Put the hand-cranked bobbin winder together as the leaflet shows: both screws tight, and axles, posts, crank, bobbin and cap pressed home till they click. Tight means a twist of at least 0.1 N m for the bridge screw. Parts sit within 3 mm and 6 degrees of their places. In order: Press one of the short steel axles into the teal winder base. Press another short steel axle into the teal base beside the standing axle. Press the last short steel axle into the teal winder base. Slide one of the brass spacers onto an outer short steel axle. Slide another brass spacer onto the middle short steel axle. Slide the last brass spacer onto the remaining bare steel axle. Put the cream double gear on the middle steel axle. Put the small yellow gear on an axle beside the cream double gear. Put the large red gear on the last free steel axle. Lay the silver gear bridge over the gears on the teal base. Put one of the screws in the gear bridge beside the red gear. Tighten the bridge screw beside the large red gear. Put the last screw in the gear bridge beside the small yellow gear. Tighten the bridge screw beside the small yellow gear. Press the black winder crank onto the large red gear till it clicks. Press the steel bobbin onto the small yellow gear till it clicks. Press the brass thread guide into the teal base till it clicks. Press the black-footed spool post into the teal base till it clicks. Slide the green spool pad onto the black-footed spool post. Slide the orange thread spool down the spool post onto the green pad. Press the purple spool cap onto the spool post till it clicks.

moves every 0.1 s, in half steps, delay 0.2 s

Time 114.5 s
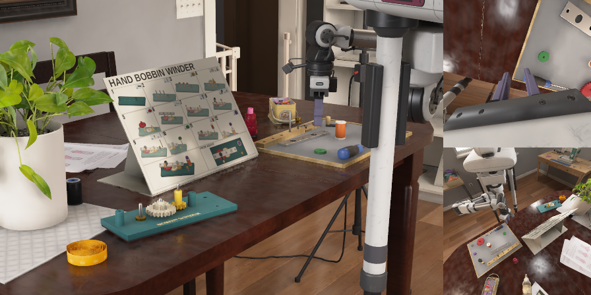C515 R569617725499600500517500599029e659572735

R575508584502524500500
R575508584502522500500
R573508582500522500500
R573508582500524498500
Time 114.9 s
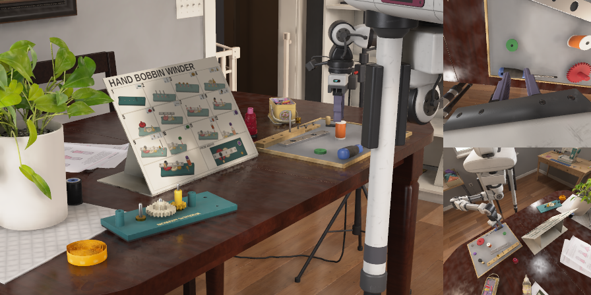C515 R585619743500600500534500594029e674575724

R575508584500524498500
R573508582500522500500
R572508580502522500500
R567508575502520500500
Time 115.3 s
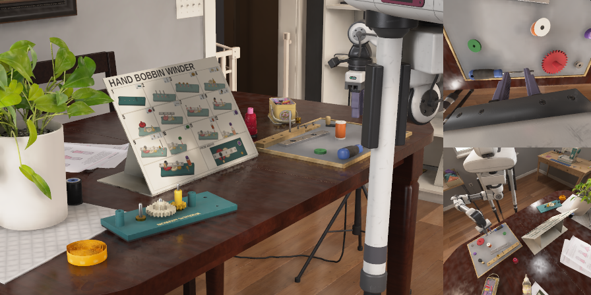C515 R601620761500600499550501587029e679577718

R551506559500516500500
R536504542500512498500
R518502522502506498500
R505500507
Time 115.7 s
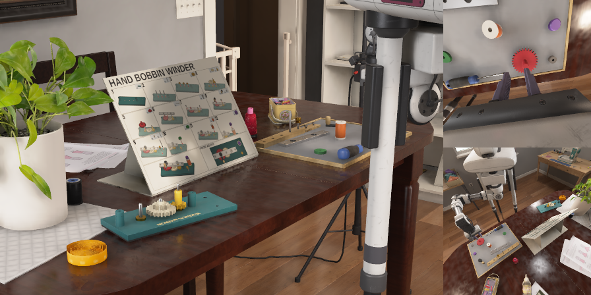C515 R614622775499600499561501579029e681578716

hold
hold
hold
R500520500
R498540500
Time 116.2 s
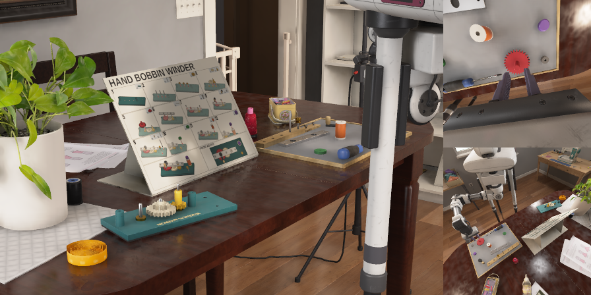C515 R616622777500600500562500578029e681578716

R498548500
R500544500
R500542500e500528502
R500536500
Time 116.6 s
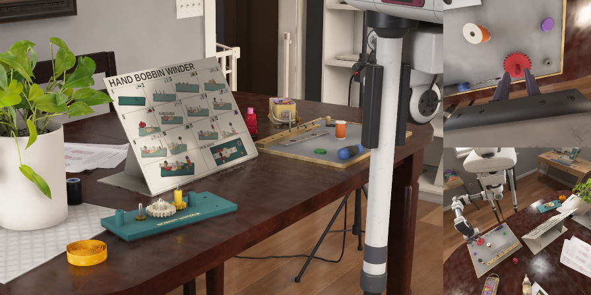C515 R615630776500600500562500578029e681582716

R500522500
hold
hold
R500498500500500500471
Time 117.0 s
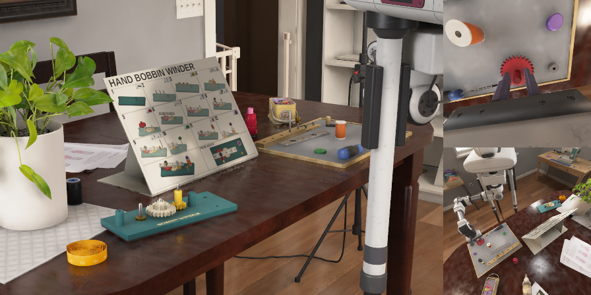C515 R615636776500600500562500578029e682586716

hold
R500500500
hold
hold
hold
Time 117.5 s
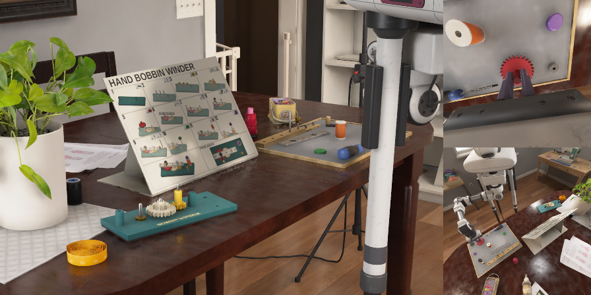C515 R615636776500600500562500578015e682585716

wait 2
R498474500
R493448495
R475436473500494500500
R455440450500486500500
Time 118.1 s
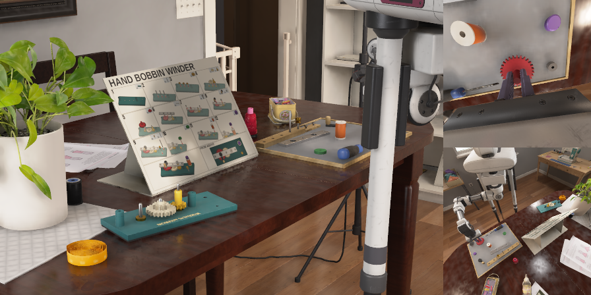C515 R615631776500600500562500578015e681583716

R438456433500482500500
R429472425498480500500
R424480420498478500500
R424480420500478500500
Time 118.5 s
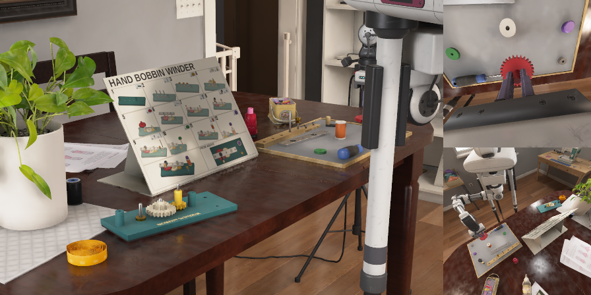C515 R603621763500600500552500585015e679577718

R424480420500478500500
R424480420498478502500e462488539
R422482419498478502500
R422480419500478500500
